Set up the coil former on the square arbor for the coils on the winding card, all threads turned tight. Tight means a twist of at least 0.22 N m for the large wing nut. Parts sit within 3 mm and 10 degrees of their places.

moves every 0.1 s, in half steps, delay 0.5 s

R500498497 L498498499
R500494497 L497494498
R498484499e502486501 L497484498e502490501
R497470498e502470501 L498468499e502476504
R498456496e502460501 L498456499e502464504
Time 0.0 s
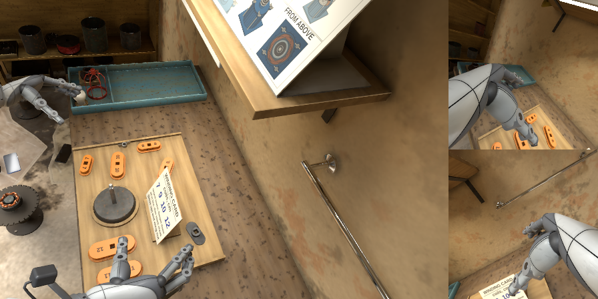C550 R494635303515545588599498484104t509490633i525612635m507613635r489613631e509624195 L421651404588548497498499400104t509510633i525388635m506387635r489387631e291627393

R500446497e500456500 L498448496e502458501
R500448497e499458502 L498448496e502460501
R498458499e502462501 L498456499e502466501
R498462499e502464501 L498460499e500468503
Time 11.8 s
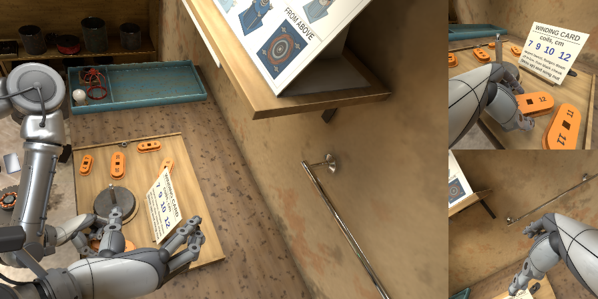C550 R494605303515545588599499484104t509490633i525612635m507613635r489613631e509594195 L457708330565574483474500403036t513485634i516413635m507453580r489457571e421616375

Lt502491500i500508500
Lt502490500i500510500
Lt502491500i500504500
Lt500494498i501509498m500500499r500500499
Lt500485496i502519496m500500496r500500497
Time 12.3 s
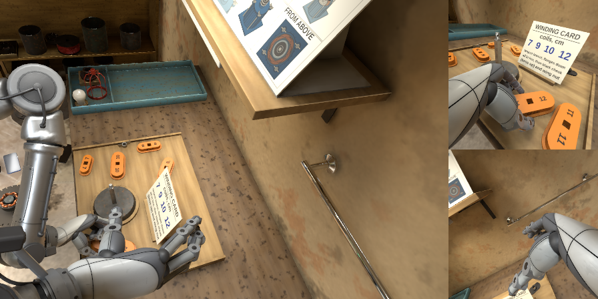C550 R494605303515545588599499484104t509490633i525612635m507613635r489613631e509594195 L458708330564574483474500403032t513483634i516415635m507453580r489457571e421616375

Lt502476493i504528492
L497496500t502475493i503525493m500500496r500500497
L497480500500502500500t502472493i503527493m500500497r500500497
L497462500500506500500t502473493m500500497r500500497e496460505
L496446502498514499500t502473493m500500497r500500497e487432513
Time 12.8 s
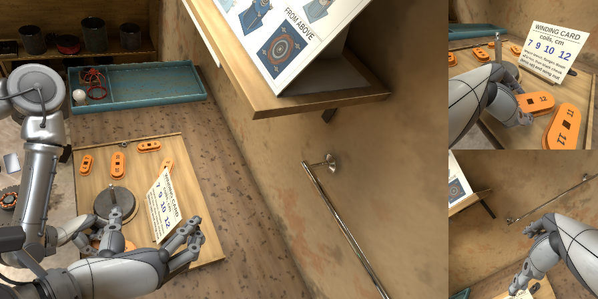C550 R494605303515545588599499484104t509490633i525612635m507613635r489613631e509594195 L458708330565574483474500403025t514478634i516420635m507453580r489457571e421616375

L498432503498522499500t502472492m500500497r500499497
L499422504500528500500t502472492m500500497r500499497
L499416504500532500500t502472492m500500497r500499497
L499416504500534500500t502473492m500500497r500499498
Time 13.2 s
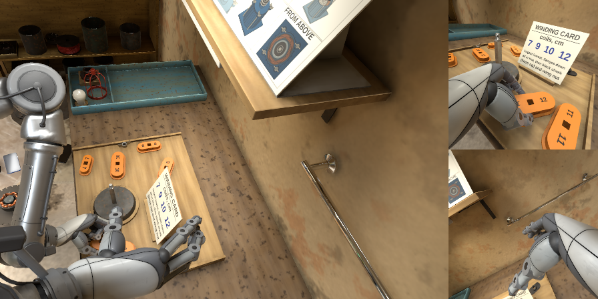C550 R494605303515545588599499484104t509490633i525612635m507613635r489613631e509594195 L458706330564574482473500404024t514477634i516421635m507453575r489457566e420612375

L498418509500536500500t502473493m500499498e427388519
L497430520500536500500t502473493i504527492r500498499e408406532
L496446535500536500500t502473493m500499499e382448560
L494466556497536500500t502473493i503527492m500499499e352498588
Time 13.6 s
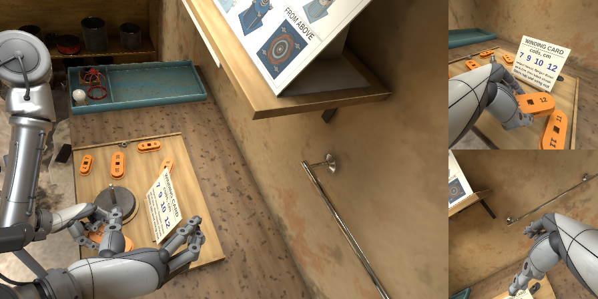C550 R494605303515545588599499484104t509490633i525612635m507613635r489613631e509594195 L458691331560574471457500410024t514477634i516421636m507453571r489456563e413591380

L492484575497534500500t502473493e346526590
L492492588498534499500t502473493e361528567
L492496588501534498500t502473492e394516539
L491496582501534498500t502472492e425504518
